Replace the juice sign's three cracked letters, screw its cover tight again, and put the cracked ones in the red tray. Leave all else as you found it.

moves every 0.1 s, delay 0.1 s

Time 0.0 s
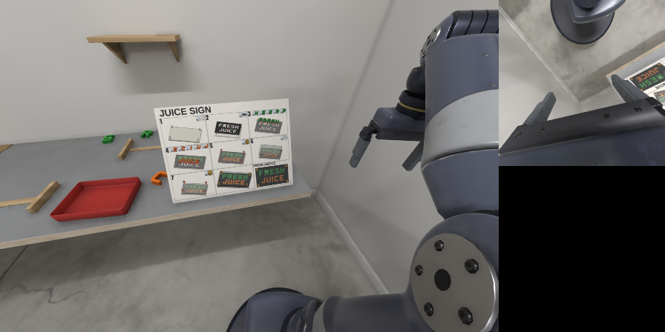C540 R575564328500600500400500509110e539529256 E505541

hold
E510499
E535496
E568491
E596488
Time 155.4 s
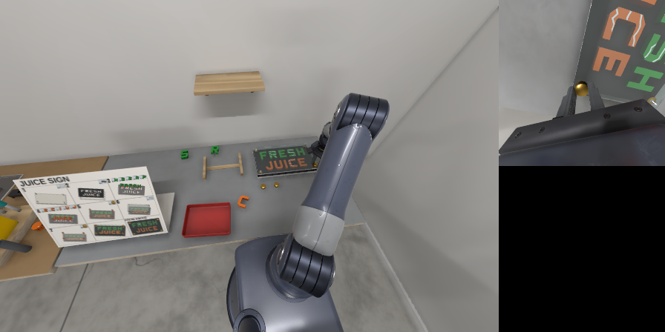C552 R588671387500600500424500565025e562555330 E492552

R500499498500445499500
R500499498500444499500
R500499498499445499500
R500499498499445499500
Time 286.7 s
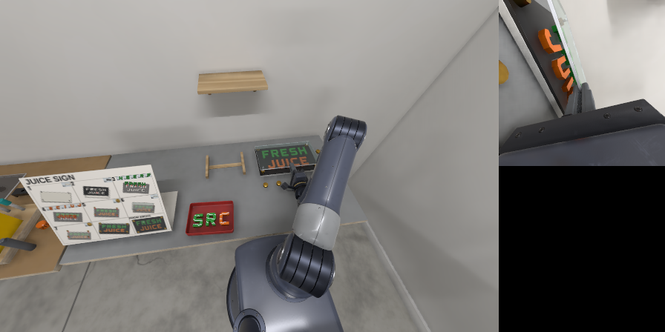C552 R554674384487510599499401510004e569585341 E492552

hold
R500499499
R500500499500500500500
R500500500
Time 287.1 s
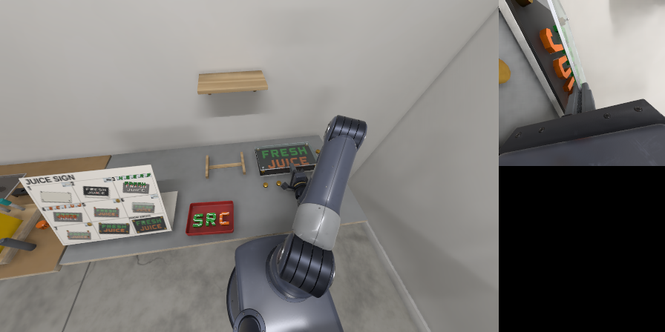C552 R554674384487512598499401512004e569585341 E492552

R499500500500500500500
R499501499
R500500499
hold
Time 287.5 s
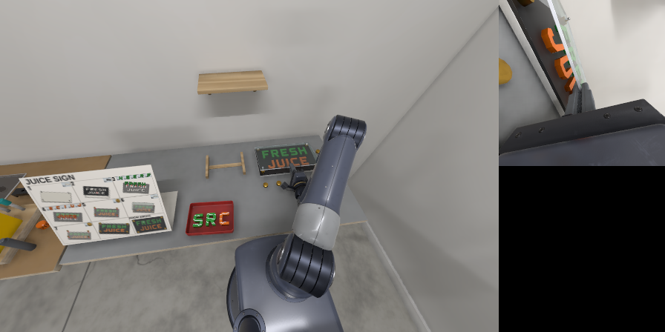C552 R554675384487513598499401513004e568585341 E492552

hold
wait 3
R500499500499499499514
hold
R499499499500500500500
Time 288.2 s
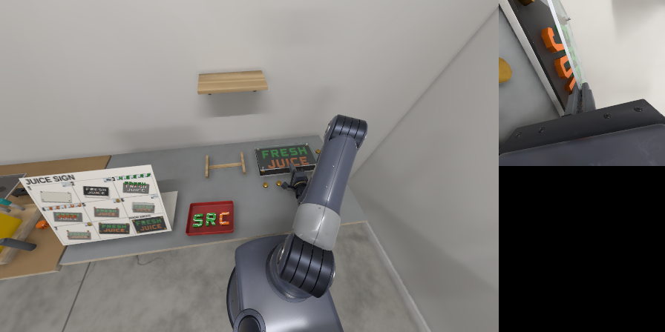C552 R554675384487514598498401514015e568584341 E492552

hold
R500499499501500500512
R500497499503500500500
R500495499505500500514
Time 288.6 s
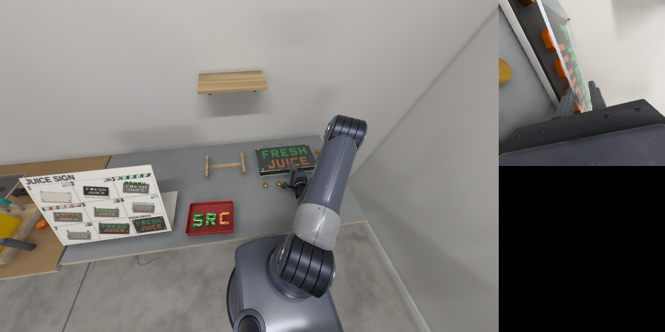C552 R554674384487512598499401512031e569585341 E492552

R500494498506500501500
R501494498506500501514
R501494498506500501500
R500494498506500501516
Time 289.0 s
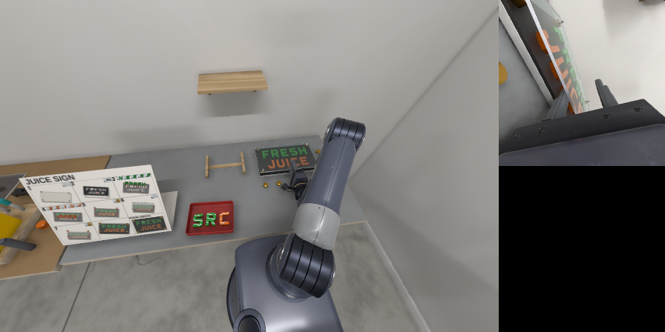C552 R554672384487503599500400503055e570588342 E492552

R500496499504500500500
hold
hold
R500499499501500500512
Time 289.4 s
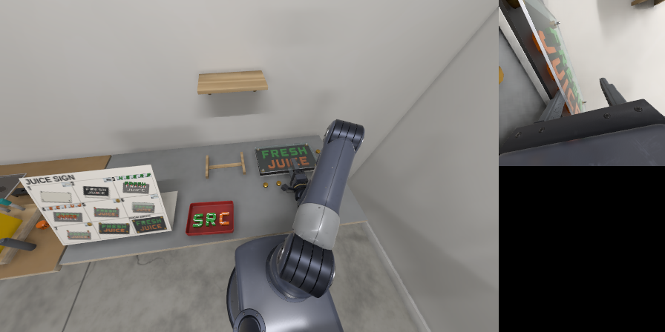C552 R554671384487500599500400500068e570589342 E492552

hold
R500499500500500500500
hold
R499500498
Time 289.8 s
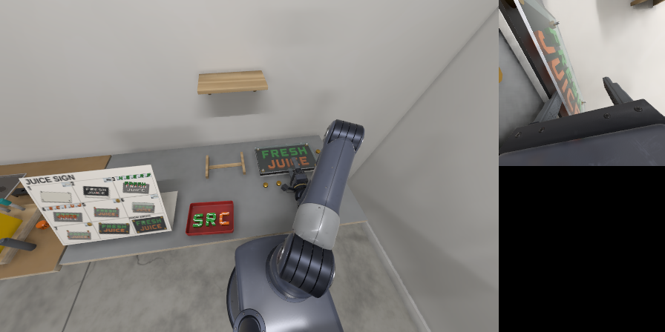C552 R554671384487500599500400500080e570589342 E492552

R500500493
R502500488
R503499483
R502498481
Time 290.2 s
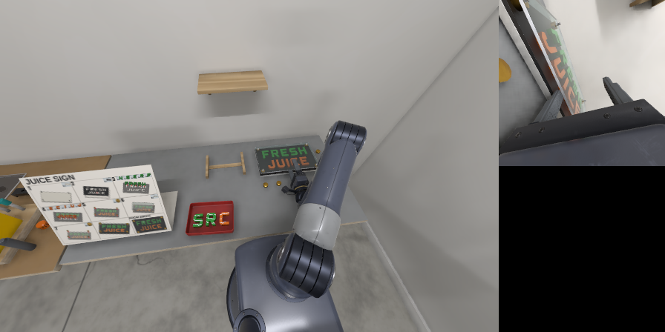C552 R554671379487500599500400500080e573590341 E492552

R502497484
R502496488
R501497493
hold
